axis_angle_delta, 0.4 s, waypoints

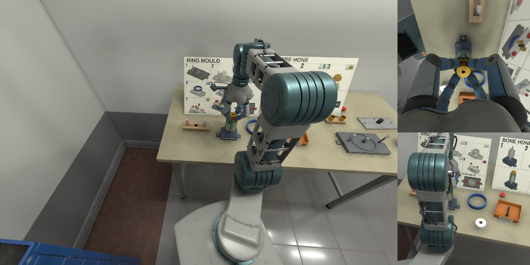R 476 -155 153, 0 0 -100, 41 -91 0, 33, tips 0 -26 156, 25 0 156, 0 26 157, -25 0 156. Camera 14 141 653, 62 -18 -77, -28 -96 0

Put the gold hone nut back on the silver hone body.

position: -0.1 0.0 0.0; rotation: 0.00 0.01 1.00 56.2; gripper: 3.7; thumb: 0.0 -0.3 0.1; index: 0.3 0.0 0.1; middle: 0.0 0.3 0.1; ring: -0.3 0.0 0.1
